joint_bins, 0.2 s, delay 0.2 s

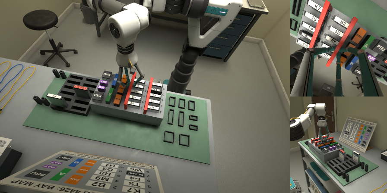R joints 91 79 -75 131 100 -95 145, 439 -338 967, 1 8 -100, -3 -100 -9, 6, tips 0 -17 198, 5 3 197, -5 3 196. Torso joints 309. Base. Camera 870 -250 1538, -56 -1 -83, -16 98 10

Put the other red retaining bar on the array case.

128 128 128 128 128 128 128 37 128 128 128 128 128 128 128 128 128 128 128 128 128
